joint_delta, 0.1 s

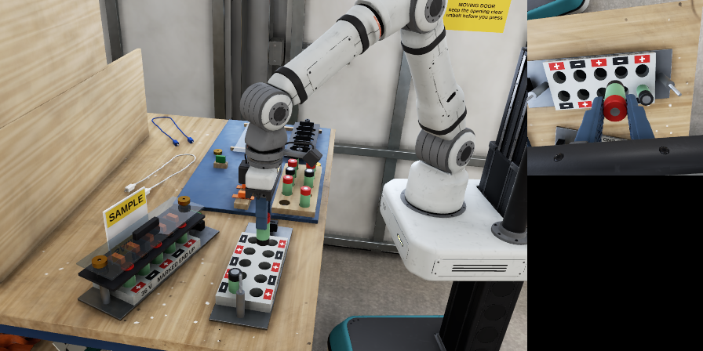R joints -33 25 93 0 62 46, 517 299 169, 0 -1 -100, 22 98 -1, 25. Torso joints 441. Camera 550 1066 667, -4 -88 -47, -100 3 2

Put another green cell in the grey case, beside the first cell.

R473555456502487526476
